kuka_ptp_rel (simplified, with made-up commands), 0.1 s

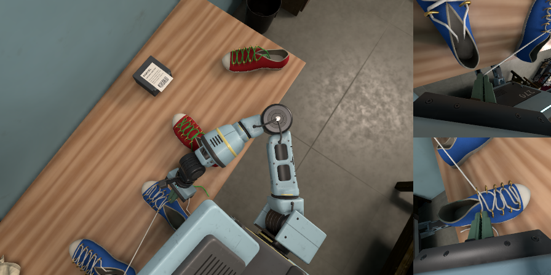R joints 139 52 -109 125 113 -41 -12, 428 -86 87, 0 66 -75, 96 -22 -19, 3. L joints 122 65 -72 119 125 -96 42, 383 244 154, -28 -37 -89, -23 -87 44, 1. Torso joints 313. Base. Camera 350 -181 1175, 10 -16 -98, -80 -60 1

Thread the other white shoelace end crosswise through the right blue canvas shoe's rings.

R: GRIP(0.5)
L: PTP_REL {A1 0.07, A2 -0.58, A3 0.00, A4 1.21, A5 -0.77, A6 0.31, A7 0.47}
L: GRIP(0.0)
